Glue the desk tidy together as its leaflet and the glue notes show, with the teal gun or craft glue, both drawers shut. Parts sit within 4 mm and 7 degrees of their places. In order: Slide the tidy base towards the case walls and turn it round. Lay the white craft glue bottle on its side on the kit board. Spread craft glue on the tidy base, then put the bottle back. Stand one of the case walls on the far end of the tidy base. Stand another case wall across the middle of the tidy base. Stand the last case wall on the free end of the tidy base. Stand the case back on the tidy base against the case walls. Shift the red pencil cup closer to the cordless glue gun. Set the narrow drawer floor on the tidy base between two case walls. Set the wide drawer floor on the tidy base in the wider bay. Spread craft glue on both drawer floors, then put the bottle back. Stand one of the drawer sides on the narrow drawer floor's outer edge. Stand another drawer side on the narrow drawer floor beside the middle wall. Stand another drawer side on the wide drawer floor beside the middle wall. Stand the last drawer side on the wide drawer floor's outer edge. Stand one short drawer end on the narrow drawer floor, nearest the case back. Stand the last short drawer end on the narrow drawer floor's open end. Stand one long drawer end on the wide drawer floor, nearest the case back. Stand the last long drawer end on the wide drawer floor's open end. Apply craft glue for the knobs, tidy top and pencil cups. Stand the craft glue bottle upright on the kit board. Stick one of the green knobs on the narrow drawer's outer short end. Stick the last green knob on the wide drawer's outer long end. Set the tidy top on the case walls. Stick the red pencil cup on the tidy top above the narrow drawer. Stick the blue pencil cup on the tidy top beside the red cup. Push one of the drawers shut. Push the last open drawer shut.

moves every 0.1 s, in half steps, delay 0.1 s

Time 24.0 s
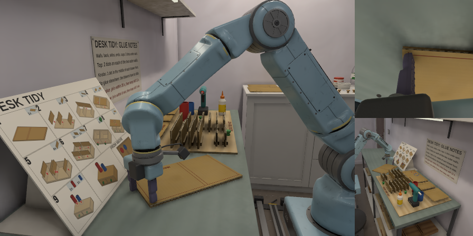C515 R481585378504600495434506575072e547489396

R482510495500534500500
R481510497500536500500
R484510501500536500500
R486510506500536500500
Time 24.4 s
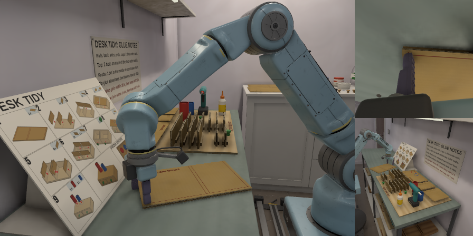C515 R478585377503600495455506589072e545490394

R486510511500536500500
R487510516500536500500
R486510522500536500500
R487510525500534500500
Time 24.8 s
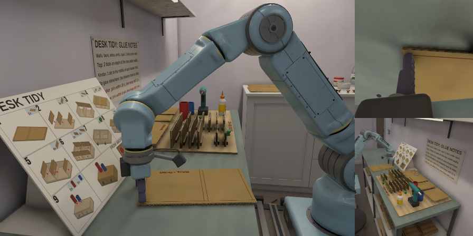C515 R475585379501600494480506598072e545491393

R492510525500530500500
R493510521501522498500
R495510518501516498500
hold
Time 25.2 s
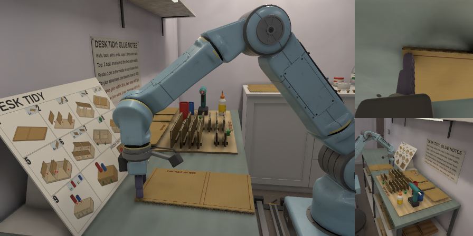C515 R474585384500600494498506600072e544492393

hold
hold
R497510510500508500500
R497510519500514500500
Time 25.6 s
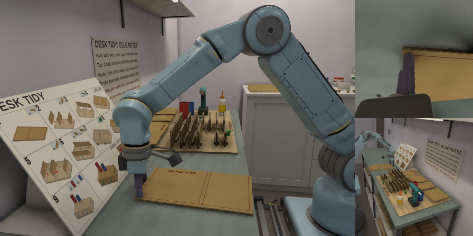C515 R474585384500600494501506600072e544492393

R495510527501522498500
R496510534501528498500
R497510541500530500500
R498510544502532501500
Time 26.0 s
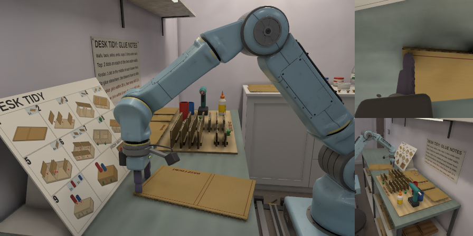C515 R473585390499600494518507598072e544492394

R500510543501534498500
R504510545501536498500
R507510544503534499500
R509510543503534499500
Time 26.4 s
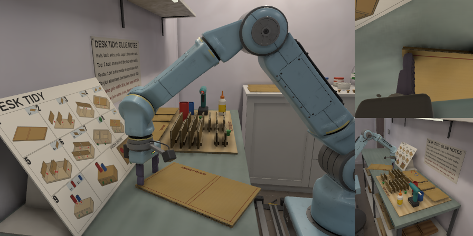C515 R473585399497600494541506591072e544491396

R511510544501534498500
R513510545501534498500
R514510539501532498500
R517510533501528498500
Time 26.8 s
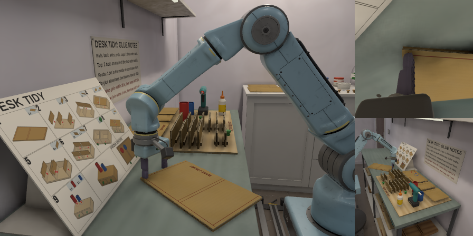C515 R475585408496600495562506578072e546490398

R514510525501520498500
R509510518501514498500
hold
R504510505501504498500
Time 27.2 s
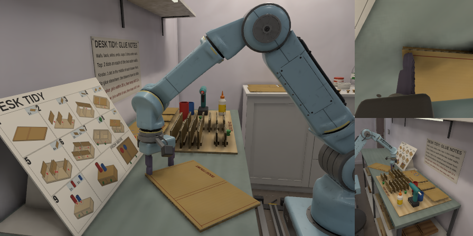C515 R478585412496600496572506569072e547489399

hold
hold
R507510508501508498500
R511510514501514498500
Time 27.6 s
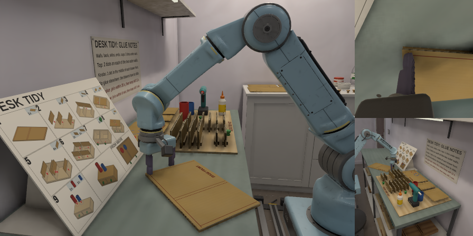C515 R478585412495600496573506569072e547489399

R517510520500522500500
R523510525500528500500
R529510531501532498500
R529510531499534497500
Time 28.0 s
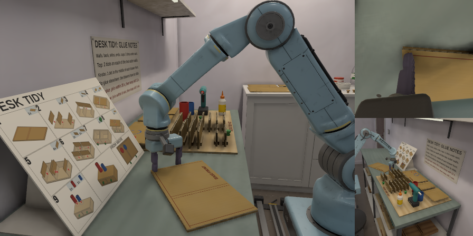C515 R482585417494600497583507555072e549488399

R532510530499536497500
R536510530501536498500
R539510525501534498500
R538510522499534497500
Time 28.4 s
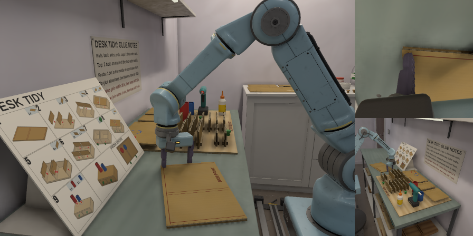C515 R489585423493600498595507529072e554485399

R535512520499530497500
R528512515501524498500
R514512512501518498500
R495510509499512497500
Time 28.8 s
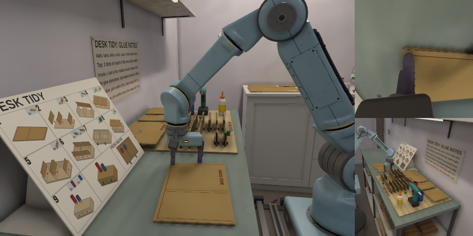C515 R495585426493600499599507513072e557483399

R475512510
R461510507
R457510505501500498500
R464510504
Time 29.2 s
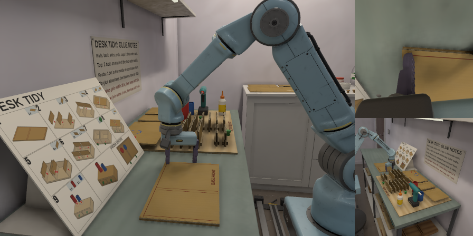C515 R489585428494600499599506509072e553485399

R479510502
R490508502
R496498500
R497484501
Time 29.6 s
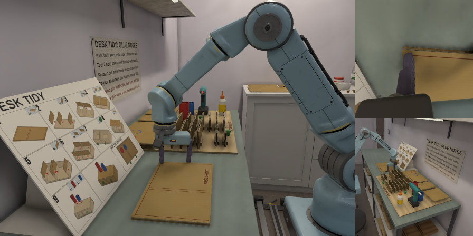C515 R485585429494600499599506509072e550487399

R500468500
R500462500
R500468500
R500476500
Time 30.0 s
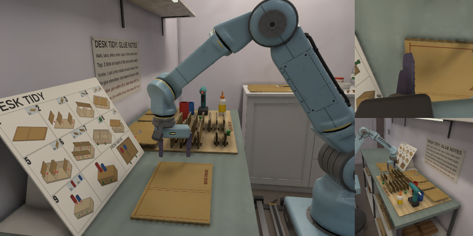C515 R485579429494600500599506509072e552486399

R498484499
hold
hold
hold
R503486499
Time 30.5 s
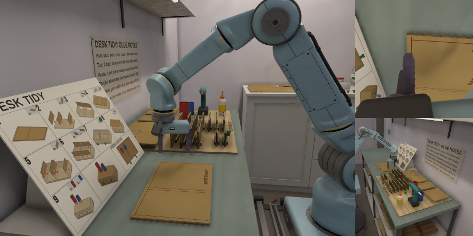C515 R485576429494600500599506509072e554485399

R501468498
R500454500
R499450502
R502454501
